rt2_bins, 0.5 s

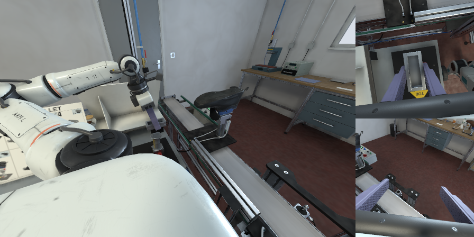R 462 -194 479, 72 41 -57, 50 -87 1, 128. L 206 519 219, 25 -1 -97, -2 -100 0, 40. Base. Head 65 33. Camera 108 81 533, 36 76 -54, 90 -43 0

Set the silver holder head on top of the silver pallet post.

0 128 128 128 128 128 128 1 126 129 126 129 130 130 196 128 128 128 128 128
